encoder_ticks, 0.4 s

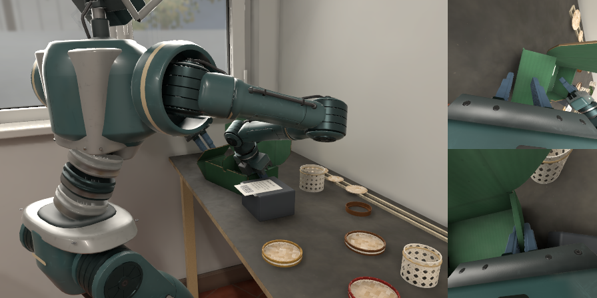R joints 72 39 -103 117 34 -80 100, 455 -148 38, 52 -10 -85, -19 -98 0, 9. L joints 39 37 -41 98 71 -74 33, 502 120 84, 20 -56 -81, -15 -83 54, 37. Torso joints 342. Base. Camera -416 -701 454, 74 61 -29, 63 -78 -2
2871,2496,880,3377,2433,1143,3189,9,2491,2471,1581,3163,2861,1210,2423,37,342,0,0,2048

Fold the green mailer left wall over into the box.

2866,2493,877,3371,2427,1152,3189,7,2495,2466,1579,3161,2859,1208,2427,37,341,0,0,2048
